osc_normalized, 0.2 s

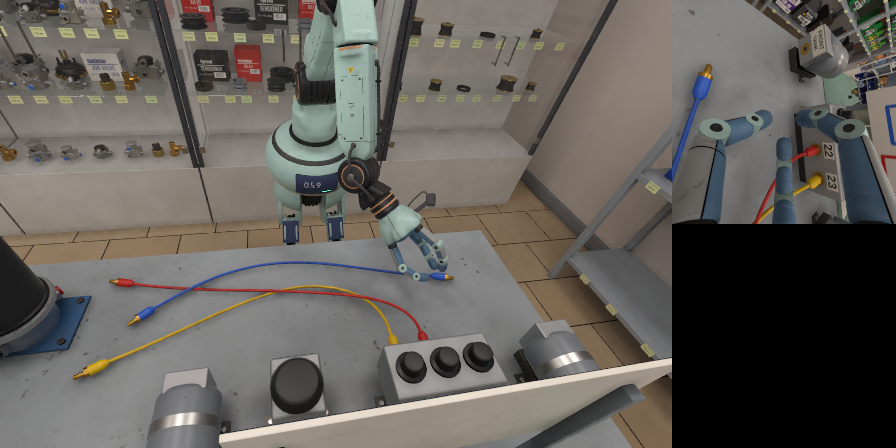R 566 172 961, 64 55 -54, 77 -49 41, 30, tips 0 -23 147, 20 11 147, -20 11 147. Base. Camera 953 -137 1480, -71 17 -68, 17 98 7

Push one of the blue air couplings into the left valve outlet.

[-0.109, 0.070, -0.037, -0.012, 0.015, 0.216, 0.58, 0.000, 0.000, 0.000, 0.000, 0.000, 0.000, 0.000, 0.000, 0.000, 0.000, 0.000, 0.000]
